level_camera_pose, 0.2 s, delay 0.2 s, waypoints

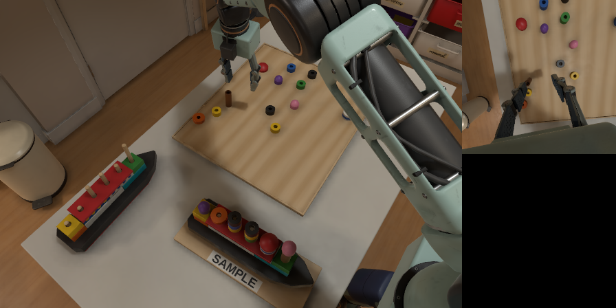R 11 636 662, 8 99 13, 89 -1 -45, 64. Base. Camera 767, -2 83 55, 100 2 0
R503659416508599513589499455064 B500500500

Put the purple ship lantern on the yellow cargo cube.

R522664433508599514589499455064
